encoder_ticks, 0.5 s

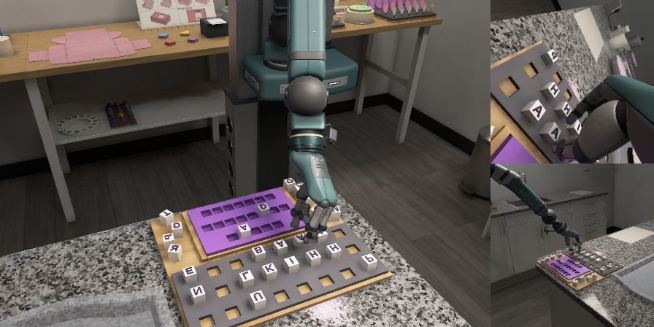R joints 20 36 105 -2 -31, 633 -210 55, 3 -34 -94, 100 8 0, 15, tips 15 25 125, 15 68 126, 6 44 74. Torso joints 682. Base. Camera 1143 -484 561, -80 26 -54, 31 95 0
2272,2460,3237,2025,1699,15,15,25,125,15,68,126,6,44,74,682,0,0,2048

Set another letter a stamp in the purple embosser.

2271,2485,3240,1997,1700,7,15,31,125,15,62,126,6,43,74,682,0,0,2048
